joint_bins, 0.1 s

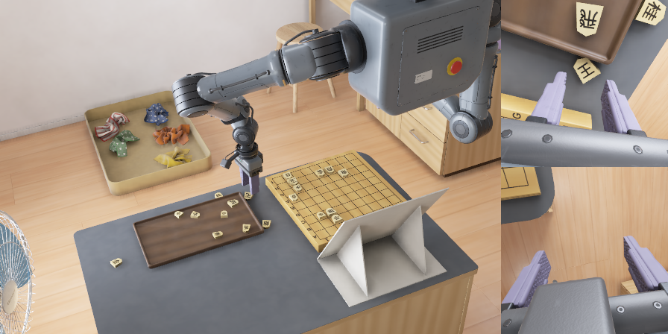R joints -13 -1 -12 130 27 -102 -105, 376 -168 194, 25 21 -95, 97 -3 25, 94. L joints 61 61 -106 105 -52 -23 41, 330 334 44, -1 0 -100, 100 5 -1, 45. Torso joints 555. Base. Camera -1150 994 1305, 74 -33 -59, -45 -89 -7

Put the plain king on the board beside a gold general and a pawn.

128 128 128 128 128 128 128 255 128 128 128 128 128 128 128 122 128 128 128 128
